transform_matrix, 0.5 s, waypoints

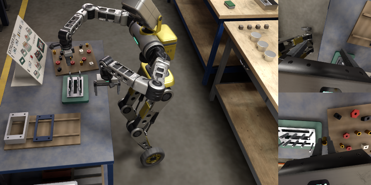R 509 -150 118, 0 0 -100, 8 -100 0, 16. L 360 242 181, 0 0 -100, 98 -21 0, 110. Base. Camera 646 1340 1320, -28 -65 -71, -94 34 6
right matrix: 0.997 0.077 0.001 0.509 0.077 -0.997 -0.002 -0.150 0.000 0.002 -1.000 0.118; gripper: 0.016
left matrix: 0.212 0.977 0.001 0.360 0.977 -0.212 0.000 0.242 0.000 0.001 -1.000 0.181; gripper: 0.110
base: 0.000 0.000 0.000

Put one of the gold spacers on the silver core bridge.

right matrix: 0.998 0.068 -0.003 0.490 0.068 -0.998 -0.004 0.029 -0.003 0.004 -1.000 0.112; gripper: 0.000
left matrix: 0.211 0.977 0.001 0.360 0.977 -0.211 0.000 0.242 0.000 0.001 -1.000 0.181
